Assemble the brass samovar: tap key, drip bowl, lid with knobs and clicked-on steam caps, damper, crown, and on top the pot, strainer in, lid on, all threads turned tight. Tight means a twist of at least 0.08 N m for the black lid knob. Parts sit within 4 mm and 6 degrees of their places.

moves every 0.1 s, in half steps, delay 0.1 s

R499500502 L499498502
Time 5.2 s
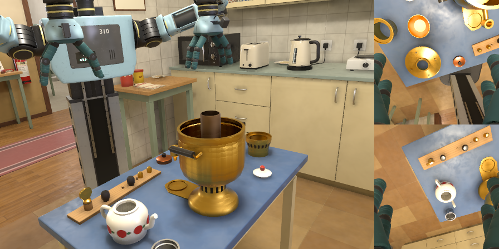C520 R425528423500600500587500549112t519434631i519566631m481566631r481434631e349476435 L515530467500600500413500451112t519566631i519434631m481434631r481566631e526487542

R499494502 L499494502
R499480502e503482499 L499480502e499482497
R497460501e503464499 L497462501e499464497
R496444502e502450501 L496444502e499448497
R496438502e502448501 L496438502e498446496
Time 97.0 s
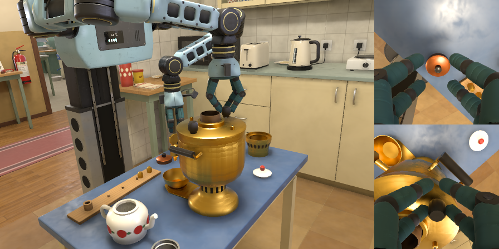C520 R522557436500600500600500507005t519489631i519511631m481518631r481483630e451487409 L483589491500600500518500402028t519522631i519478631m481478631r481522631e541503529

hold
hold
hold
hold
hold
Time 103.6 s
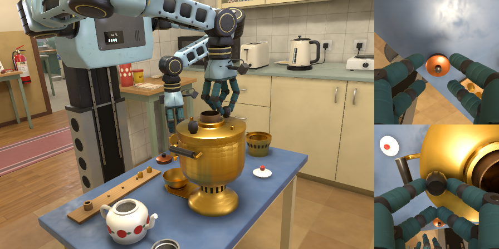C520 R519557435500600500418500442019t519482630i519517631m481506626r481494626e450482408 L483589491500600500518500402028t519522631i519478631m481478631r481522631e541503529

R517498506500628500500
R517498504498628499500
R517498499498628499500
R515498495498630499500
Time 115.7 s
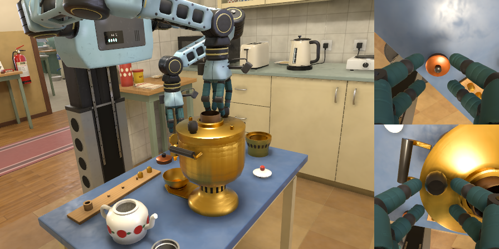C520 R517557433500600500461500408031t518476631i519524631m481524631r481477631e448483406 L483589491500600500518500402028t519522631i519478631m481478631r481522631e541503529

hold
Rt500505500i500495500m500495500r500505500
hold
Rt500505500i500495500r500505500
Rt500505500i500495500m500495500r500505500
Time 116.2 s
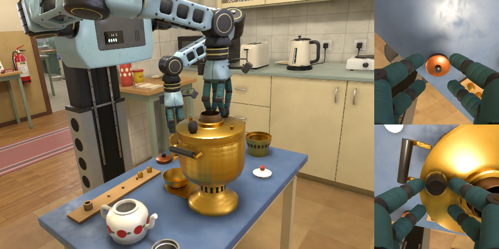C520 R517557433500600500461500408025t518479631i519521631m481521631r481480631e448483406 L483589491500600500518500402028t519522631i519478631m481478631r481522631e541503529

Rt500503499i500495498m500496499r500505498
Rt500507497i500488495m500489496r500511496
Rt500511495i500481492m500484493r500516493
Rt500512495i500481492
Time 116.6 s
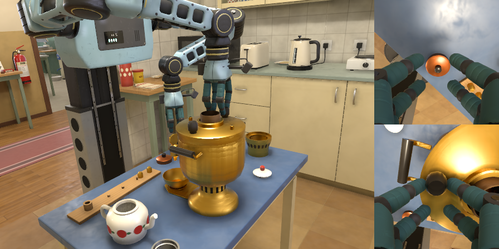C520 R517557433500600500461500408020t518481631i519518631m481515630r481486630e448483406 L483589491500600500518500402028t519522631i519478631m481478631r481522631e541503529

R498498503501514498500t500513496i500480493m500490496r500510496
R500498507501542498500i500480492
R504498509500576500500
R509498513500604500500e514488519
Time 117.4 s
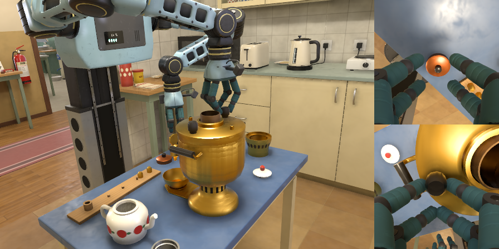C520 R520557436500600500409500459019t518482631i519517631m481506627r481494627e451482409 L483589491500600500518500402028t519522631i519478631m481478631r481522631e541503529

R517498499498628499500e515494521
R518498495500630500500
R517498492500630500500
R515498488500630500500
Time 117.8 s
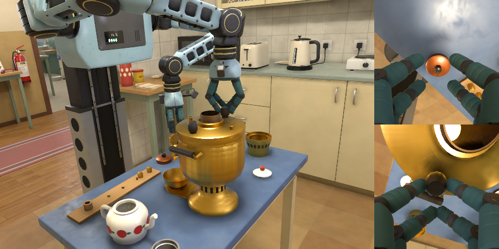C520 R523557436500600500406500534019t518482631i519517631m481506627r481494627e453481412 L483589491500600500518500402028t519522631i519478631m481478631r481522631e541503529

R511498486500628500500
R508498484500628500500
R505498482500628500500
R500498481500630500500
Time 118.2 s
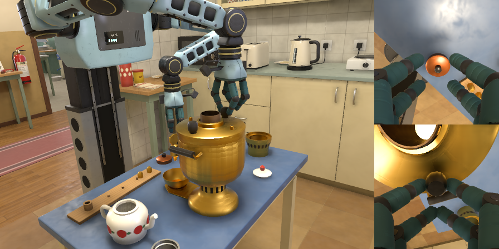C520 R526558434500600501456499590019t518482631i519517631m481506627r481494627e455480414 L483589491500600500518500402028t519522631i519478631m481478631r481522631e541503529

R496498481500630500500
R493498481499628502500
R492498483499618502500
R490498486500602500500e500482504
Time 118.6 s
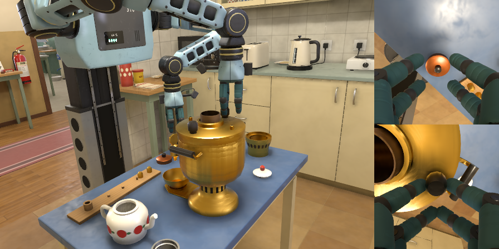C520 R526558430500600501531499595019t518482631i519517631m481506627r481494627e454479414 L483589491500600500518500402028t519522631i519478631m481478631r481522631e541503529

R490498489500576500500e498484503
Re501492503
R497498498500518500500
hold
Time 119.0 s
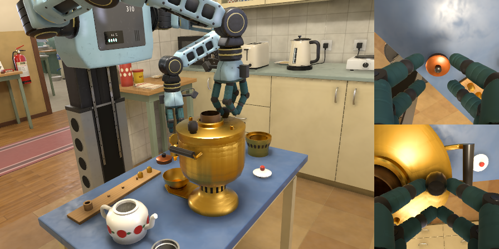C520 R525558428500600500573500569019t518482631i519517631m481506627r481494627e454476415 L483589491500600500518500402028t519522631i519478631m481478631r481522631e541503529

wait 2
Rt500510497i500485495m500495498r500505498
Rt500503499i500495498m500498499r500502499
Rt500499500i500501500m500501500r500499500
Rt500497500i500503500m500503500r500497500
Rt500495500i500505500m500505500r500495500
Rt500494500i500506500m500511502r500488502
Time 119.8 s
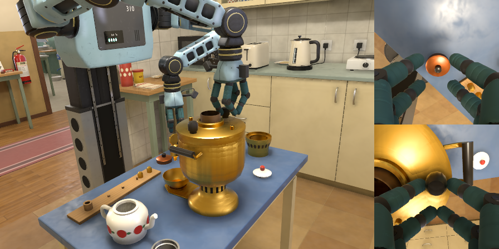C520 R525558428500600500574500567023t518480631i519519631m481508627r481493627e454476415 L483589491500600500518500402028t519522631i519478631m481478631r481522631e541503529

Rt500497500i500503500m500512503r500487503
Rm500510503r500489503
R497500501500494500500m500507502r500493502
R500500504500470500500
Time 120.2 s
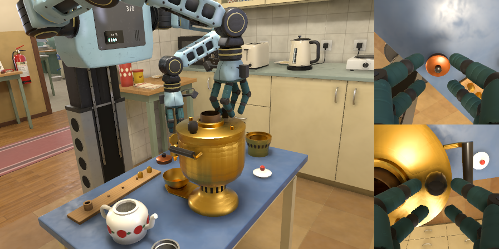C520 R525558428500600500574500567032t518475631i519524631m481519630r481481630e454476415 L483589491500600500518500402028t519522631i519478631m481478631r481522631e541503529

R502500508500440500500
R505498515500410500500
R505498518498388499500m500501500r500499500
R503498518498378499500
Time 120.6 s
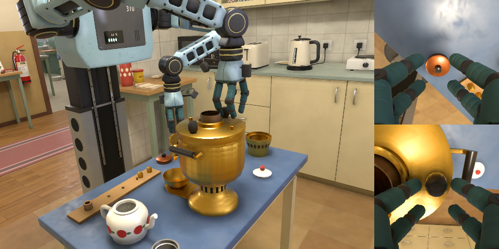C520 R526558429500600500551500586032t518476631i519524631m481523631r481477631e454477415 L483589491500600500518500402028t519522631i519478631m481478631r481522631e541503529

R499498521501372498500
R494498520501372498500
R490500520500372500500
R486500517500370500500
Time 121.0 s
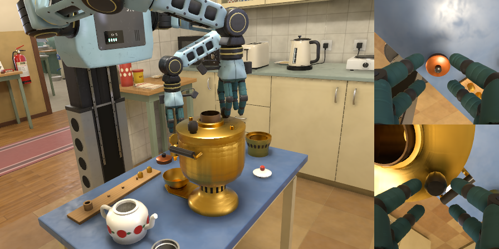C520 R526558433500600500480500598032t518476631i519524631m481523631r481477631e455480415 L483589491500600500518500402028t519522631i519478631m481478631r481522631e541503529

R485498516500370500500
R482498513500370500500
R480498509500372500500
R478498505501372498500
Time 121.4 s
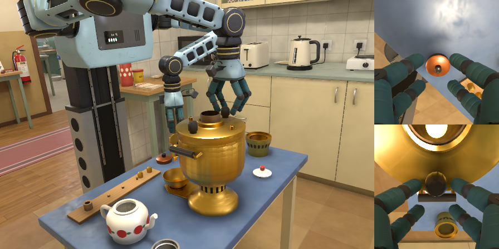C520 R524557435500600500417500556032t518476631i519524631m481523631r481477631e454481413 L483589491500600500518500402028t519522631i519478631m481478631r481522631e541503529

R476498504501372498500
R477498499501370498500
R477500495500370500500e488502485
R479500492500372500500
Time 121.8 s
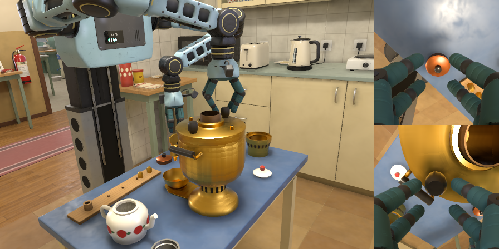C520 R521557436500600500402500482032t518476631i519524631m481523631r481477631e451482409 L483589491500600500518500402028t519522631i519478631m481478631r481522631e541503529

R481500488500376500500
R486498489500390500500
R489498488500408500500
R491500492500442500500
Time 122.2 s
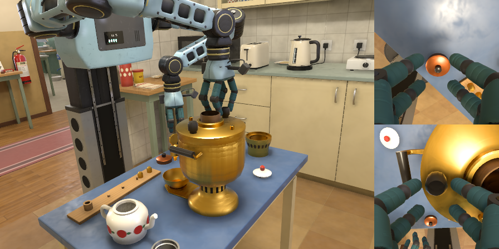C520 R518557434500600500439500421032t518476631i519524631m481523631r481477631e449483407 L483589491500600500518500402028t519522631i519478631m481478631r481522631e541503529

R495500497
hold
R499498502500498500500
hold
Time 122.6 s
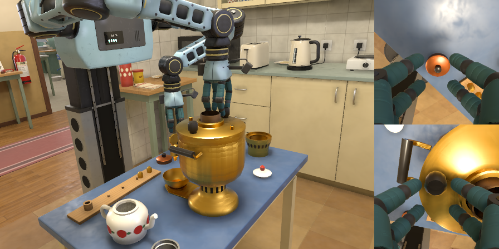C520 R517558433500600500461500408032t518476631i519524631m481523631r481477631e448483406 L483589491500600500518500402028t519522631i519478631m481478631r481522631e541503529

R497498501
Rt500505500i500495500m500496500r500504500
hold
Rt500505500i500495500m500496500r500504500
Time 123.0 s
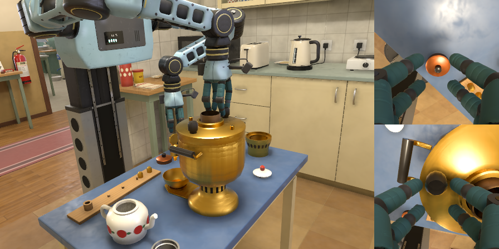C520 R517557433500600500462500408027t518478631i519522631m481522631r481478631e448483406 L483589491500600500518500402028t519522631i519478631m481478631r481522631e541503529

Rt500505500i500495500m500496500r500504500
Rt501500500m500496500r500504500
Rt500503499i500495498m500497499r500503499
Rt500508497i500488495m500491496r500509496
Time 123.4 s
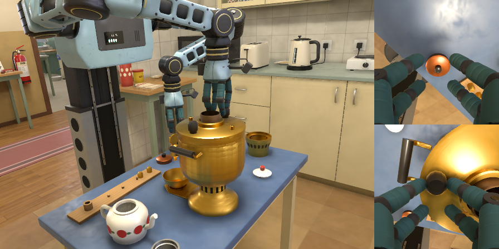C520 R517557433500600500461500408022t519480631i519519632m481517631r481483631e448483406 L483589491500600500518500402028t519522631i519478631m481478631r481522631e541503529

Rt500513495i500481492m500485493r500515493
R501500503498516499500t500513495i500481492m500485494r500515494
R500498507498544499500t500513495i500480492
R505498510498576499500m500494498r500506498
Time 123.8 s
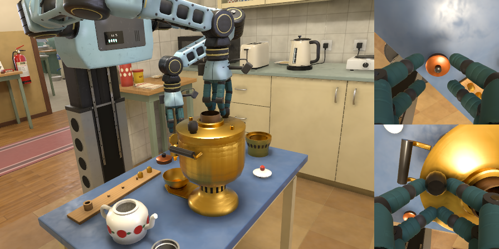C520 R517558433500600500457500410019t518482630i519517631m481506626r481494626e448483406 L483589491500600500518500402028t519522631i519478631m481478631r481522631e541503529

R509498513500602500500
R513498513500618500500
R514498511500626500500e517488522
R516498508498628499500e517492522
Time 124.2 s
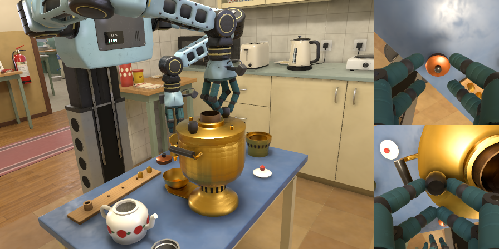C520 R519558435500600500413500450019t518482630i519517631m481506626r481494627e450483408 L483589491500600500518500402028t519522631i519478631m481478631r481522631e541503529

R517498504499630497500e516494520
R517498499499630497500e514496519
R517498496501630498500e514496519
R514498493500630500500
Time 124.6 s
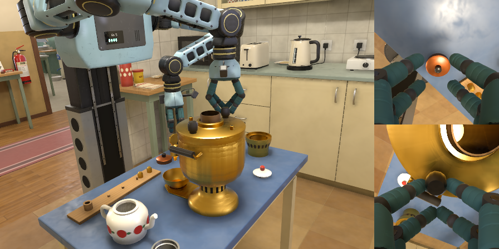C520 R523558436500600500403500524019t518482630i519517631m481506626r481494627e453481411 L483589491500600500518500402028t519522631i519478631m481478631r481522631e541503529

R514498490500630500500
R511498486500628500500
R509498482500628500500
R505498482498630499500
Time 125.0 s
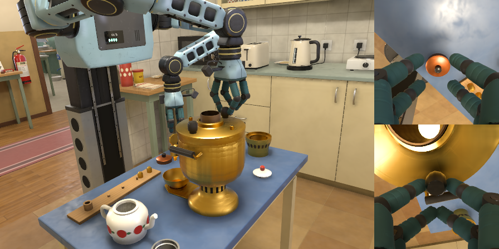C520 R526558434500600500448500585019t518482630i519517631m481506626r481494627e455481414 L483589491500600500518500402028t519522631i519478631m481478631r481522631e541503529

R501498479498630499500
R497498479498630499500
R492498479501628498500
R490498482500618500500
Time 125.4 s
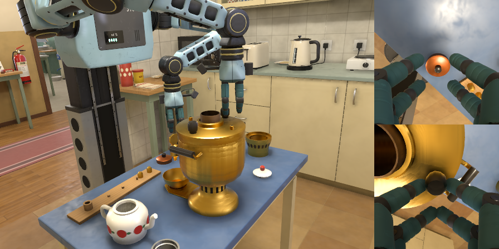C520 R526558431500600500522500598019t518482630i519517631m481506626r481494627e455479415 L483589491500600500518500402028t519522631i519478631m481478631r481522631e541503529

R488498485500602500500
R489498491500576500500
hold
R496498500500518500500
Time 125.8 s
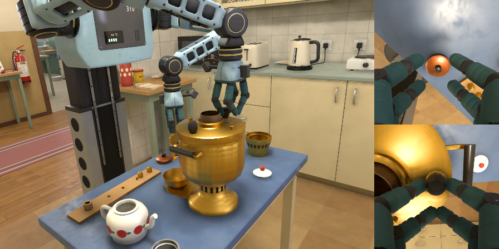C520 R525558428500600500571500570019t518482630i519517631m481506626r481494627e454477414 L483589491500600500518500402028t519522631i519478631m481478631r481522631e541503529

hold
R497498501
hold
Rt500510497i500485494m500496498r500504498
Rt500503499i500495498m500499499r500501499
Rt500499500i500501500m500501500r500499500
Rt500497500i500503500m500503500r500497500
Rt500495500i500505500m500505501r500495501
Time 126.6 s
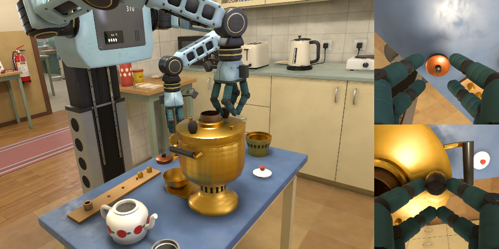C520 R525558428500600500574500567022t518480631i519519631m481507627r481493627e454477414 L483589491500600500518500402028t519522631i519478631m481478631r481522631e541503529

hold
Rt500499500m500508502r500492502
Rm500509503r500491503
R497498501500494500500t501500500i500501500m500510503r500491503
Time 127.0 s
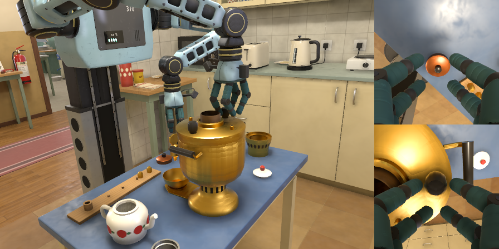C520 R525558428500600500574500567030t518477631i519523631m481514628r481486628e454477414 L483589491500600500518500402028t519522631i519478631m481478631r481522631e541503529

R501498506500466500500t500499500r500493502
R504498509500432500500m500505501r500495501
R505500515500398500500m500503501e509514508
R504500519500376500500e506510509
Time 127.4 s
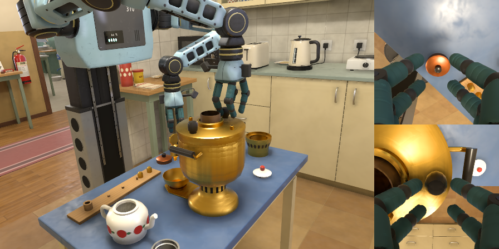C520 R526558429500600500555500583031t518476631i519523631m481522630r481478630e454478414 L483589491500600500518500402028t519522631i519478631m481478631r481522631e541503529

R502500523500366500500r500498500e506514506
R498498522500360500500m500501500e502512501
R493498522500360500500
R487498520500358500500
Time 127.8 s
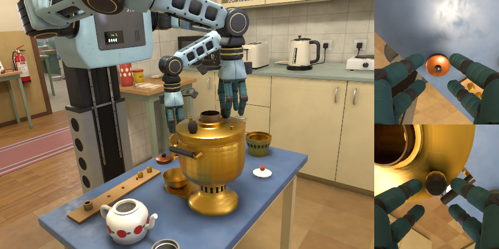C520 R526558433500600500479500598031t518476631i519524631m481523631r481476631e455479415 L483589491500600500518500402028t519522631i519478631m481478631r481522631e541503529

R484498518501358498500
R480498516501358498500
R478498512500360500500
R477498507500360500500
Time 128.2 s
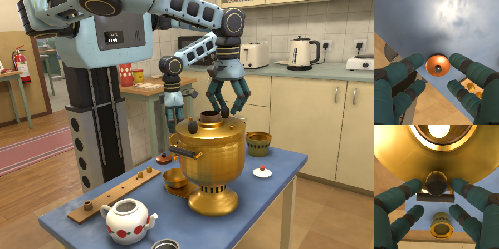C520 R524557436500600500413500549031t518476631i519524631m481524631r481476631e454481413 L483589491500600500518500402028t519522631i519478631m481478631r481522631e541503529

R475500503500358500500
R475500498500362500500
R477500495500376500500
R483498494500398500500
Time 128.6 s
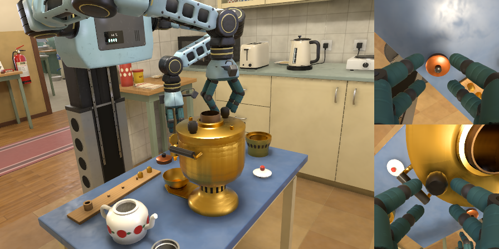C520 R520558436500600500405500469031t518476631i519524631m481524631r481476631e451482410 L483589491500600500518500402028t519522631i519478631m481478631r481522631e541503529

R489498495500434500500
hold
hold
R497500501500498500500
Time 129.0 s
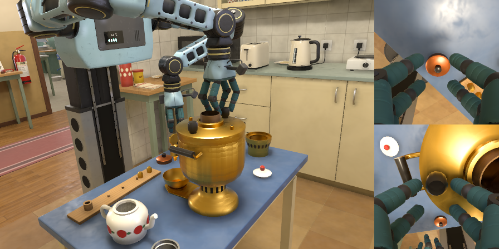C520 R519557435500600500423500436031t518476631i519524631m481524631r481476631e450483407 L483589491500600500518500402028t519522631i519478631m481478631r481522631e541503529

hold
hold
Rt500511500i500490500m500490500r500511500
R497498501t500503500i500494499m500494499r500505500
Rt500502500i500496500m500497500r500503500
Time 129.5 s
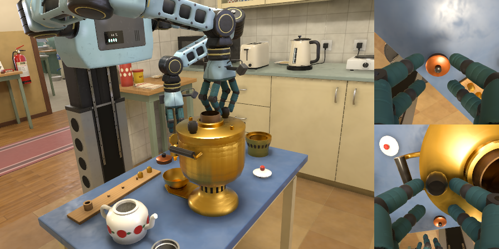C520 R519558435500600500423500436023t518481631i519520631m481520631r481480631e450483407 L483589491500600500518500402028t519522631i519478631m481478631r481522631e541503529

Ri500500499m500495500r500504500
Rm500496500
Rm500496500
Rt500503500i500494499m500496499r500504499
